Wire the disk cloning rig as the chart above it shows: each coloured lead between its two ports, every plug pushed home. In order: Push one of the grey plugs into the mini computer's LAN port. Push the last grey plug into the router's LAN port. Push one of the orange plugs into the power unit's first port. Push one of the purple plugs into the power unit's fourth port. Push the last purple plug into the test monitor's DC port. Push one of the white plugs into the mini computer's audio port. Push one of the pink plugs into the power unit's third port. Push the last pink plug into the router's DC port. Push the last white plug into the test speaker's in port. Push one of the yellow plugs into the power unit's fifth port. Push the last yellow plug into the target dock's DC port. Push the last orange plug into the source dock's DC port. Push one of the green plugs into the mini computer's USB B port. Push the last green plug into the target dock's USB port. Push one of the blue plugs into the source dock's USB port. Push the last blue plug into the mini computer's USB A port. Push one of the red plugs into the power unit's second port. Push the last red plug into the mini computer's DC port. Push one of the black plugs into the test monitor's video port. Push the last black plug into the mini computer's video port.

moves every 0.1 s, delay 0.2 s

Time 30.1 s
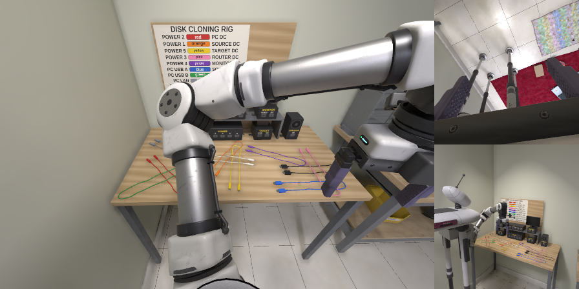C538 R562563291501600500599499484110e482537321

hold
R500497500
R500491500e500491500
R500482500e500482500
R500475500e500475500
R500472500e501474499
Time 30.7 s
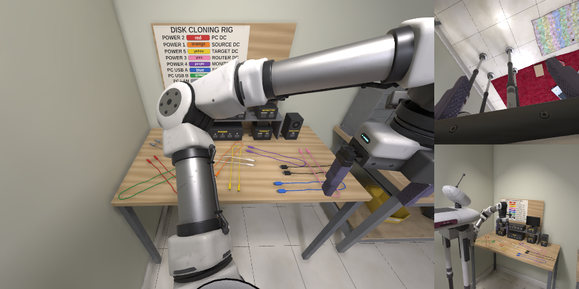C538 R562562291500600500599500484110e482537320

R500473500e501475499
R500477500e500477500
R500483500e499480501
Re499488501
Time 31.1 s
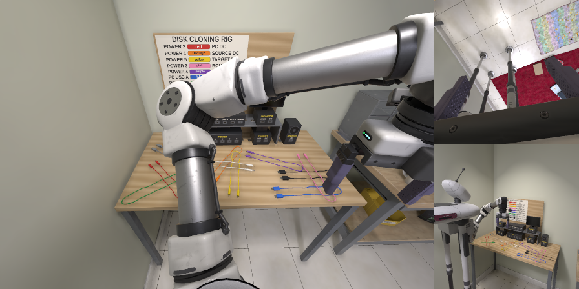C538 R562561291500600500599500484110e482536320

hold
hold
hold
hold
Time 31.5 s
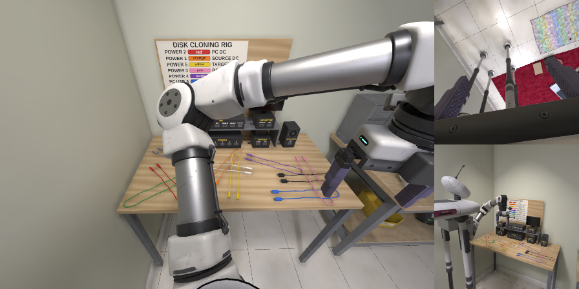C538 R562563291500600500599500484110e482537321

B501500500
B507501500
B519503500
B534506500
B547509501
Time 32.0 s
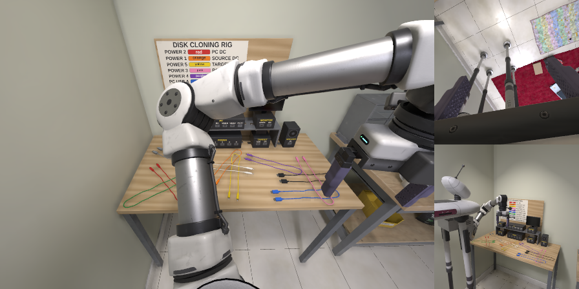C538 R562563291500600500599500484110e482537321

B557510501
B564511501
B566512500
B565512501
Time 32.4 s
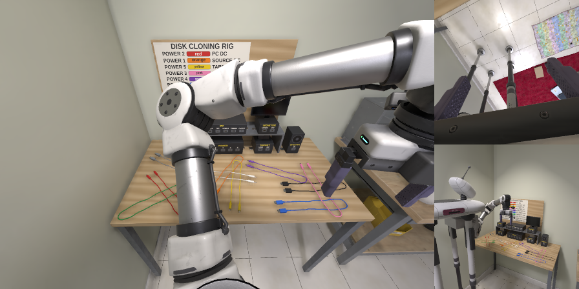C538 R562563291500600500599500484110e482537321

B560511501
B553509501
B542507500
B528505500
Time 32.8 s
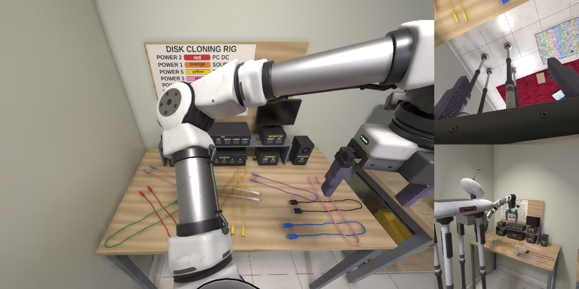C538 R562563291501600500599499484110e482537320

B513502500
hold
hold
hold
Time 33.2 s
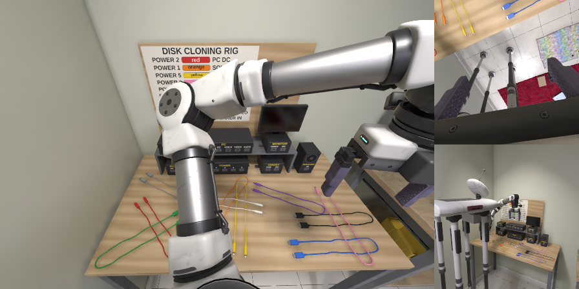C538 R562563291500600500599499484110e482537320

hold
hold
hold
hold
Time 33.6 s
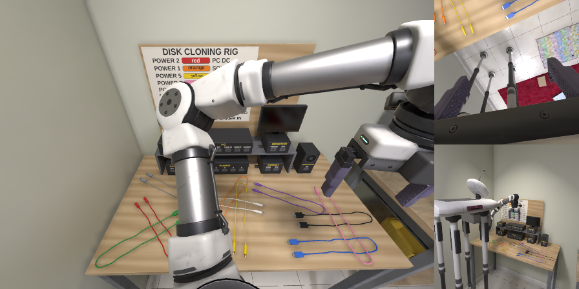C538 R562563291501600500599500484110e482537320

hold
R501501498498498499500
R503502494496496498500
R504503489493494497500e496500499
R506504485491492497500e494499498
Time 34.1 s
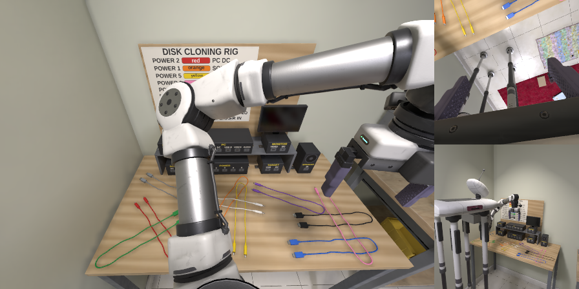C538 R562563291501600499599499485110e482537321

R507504482488489496500e492501498
R509503479485486496500e491503499
R511501476481483495500e489503499
R513498473479480496500e488502498
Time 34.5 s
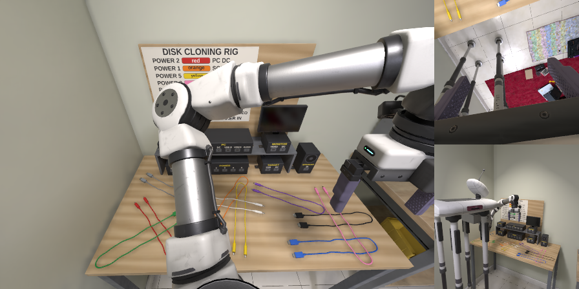C538 R564565285506599488600494496110e480537320

R515495471476477496500e486504498
R518491470472474497500e485505497
R520485472468472498500e483505497
R522479475465469500500e483505496
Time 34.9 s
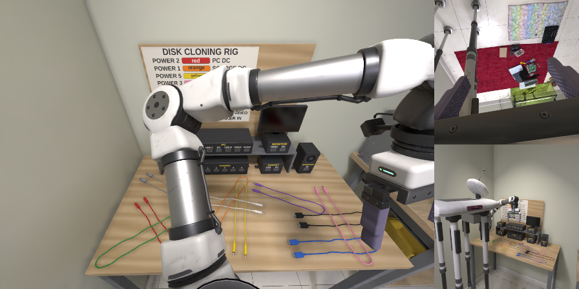C538 R569564275518592464596491525110e475538319

R525473480462467503500e482505496
R527468487459465505500e481506495
R529464497455463506500e480506494
R530461509452462508500
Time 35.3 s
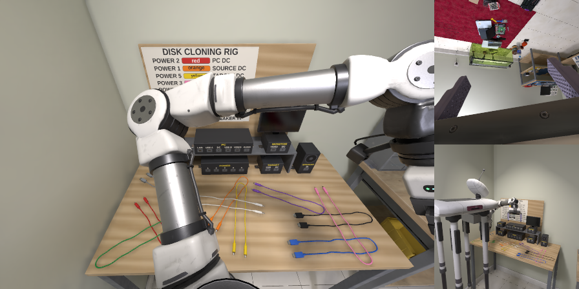C538 R578557265539569438577512562110e469539318

R531460523449461509500
R529463537446461510500
R525468551443461510500
R520476564440462510500
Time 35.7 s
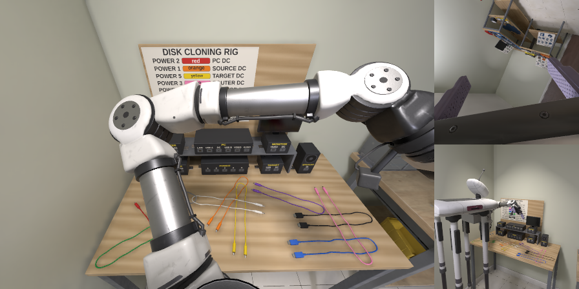C538 R590542267568532434537564568110e461541315

R513485575439462509500
R504498584438462508500
R494510589439461506500
R483524590439461504500
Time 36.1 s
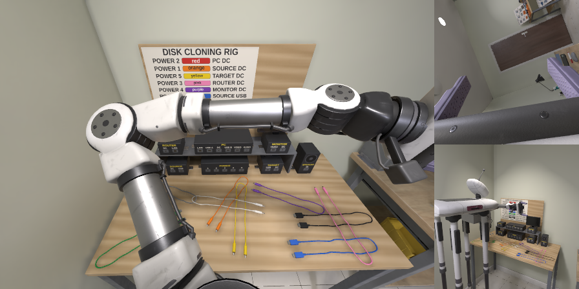C538 R597532287592503460505598518110e453543311

R472536587440461502500e480506486
R462548581442461500500e481505485
R453555572445460499500
R445562560449460499500
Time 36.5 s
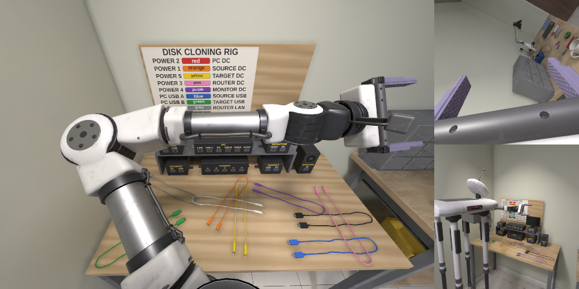C538 R592540326598500520514573433110e444546306

R438565548453460499500e485502485
R434565537459460501500e485500485
R432561529466462503500
R432557521471464505500
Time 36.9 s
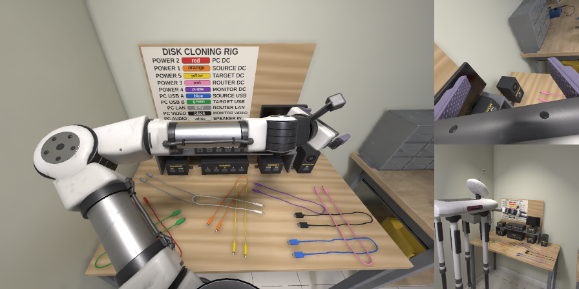C538 R574560349579524556552521418110e437549300

R433551512475467506500e492498488
R436545504478470507500e493499490
R441539497481473508500e494500492
R447533493483476508500e495499493
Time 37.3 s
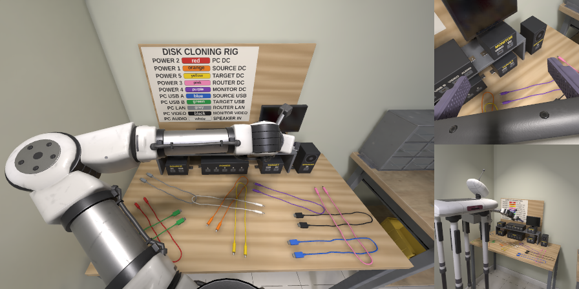C538 R544586359540559571590491457110e433549295

R454528490486479507500e496499493
R461522490488483506500e496499494
R469517490490486505500e497500496
R476512491492489504500e498499497
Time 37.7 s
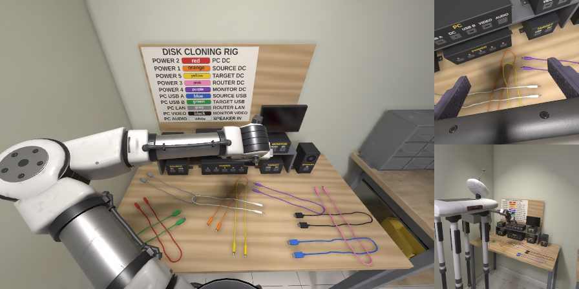C538 R524599358513575564599493487110e430549292

R484508493495492503500e499500498
R491504496
hold
hold
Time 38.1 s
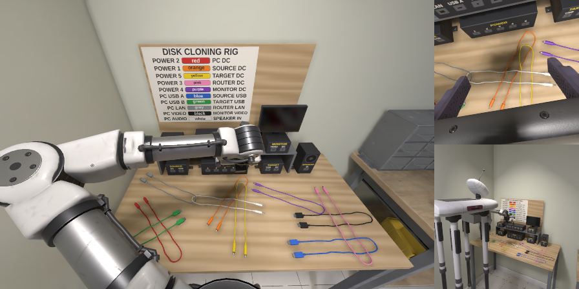C538 R512605354497583555600499507110e429549290

hold
R491504503500500500460e495513499
R480508507500499500460e486527495
R465515511500498500460
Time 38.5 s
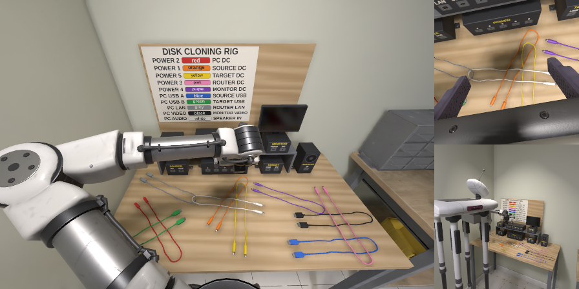C538 R511605353496584555600500508110e429549290

R454519514501498500460
R444522515501497500460e477521462
R439522515502495500462
R436522515502494501500
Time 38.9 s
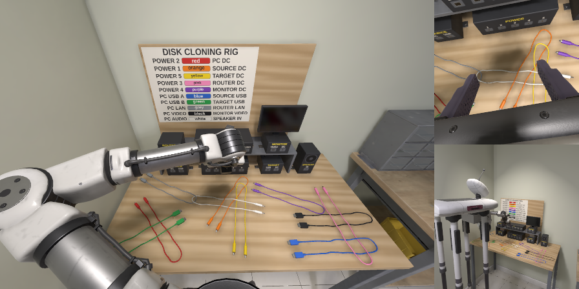C538 R499611357495584554599500510076e421560284

R437521514503493501500e485520464
R436521514503493501500e489516467
R436522514503493501500e491516470
R436522514502493500500e494517476
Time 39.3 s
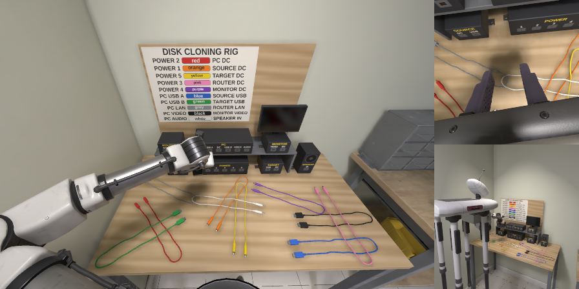C538 R474620363490582556598500518038e414569268

R437523515502493500500e495518480
R437523516503493501500e497518486
R438524517503493501500e498518491
R439526519503493501500e499518497
